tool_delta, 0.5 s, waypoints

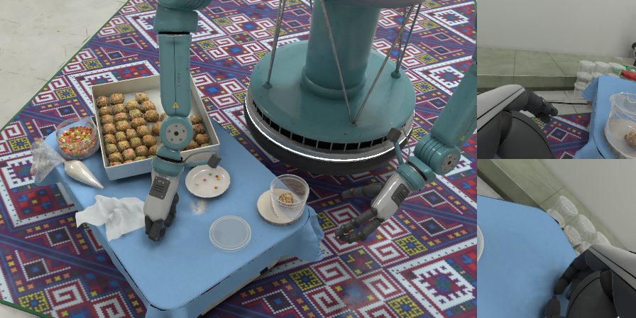R -145 855 614, -3 100 -1, -39 -2 -92, 2, tips 18 35 106, 18 60 108, 6 43 74. L 238 814 633, -73 66 18, 24 0 97, 95, tips 15 8 124, 21 -102 125, 4 -102 126. Camera 851, 1 72 70, 100 -2 0

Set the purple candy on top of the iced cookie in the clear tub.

R500502501500500500501t500500501i500499500m500500500 L500500500500500500499t500500501i500500500m500501500
